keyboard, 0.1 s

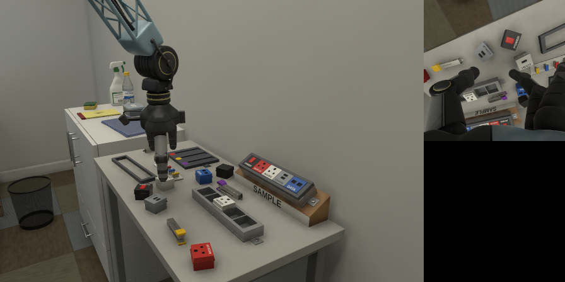R -136 347 832, 0 100 1, -13 -1 99, 64, tips 0 -45 176, 30 124 157, 0 43 178, -30 125 157. Camera 459, 0 32 95, 100 1 0

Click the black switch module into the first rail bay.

> a18 f7 w9 e3
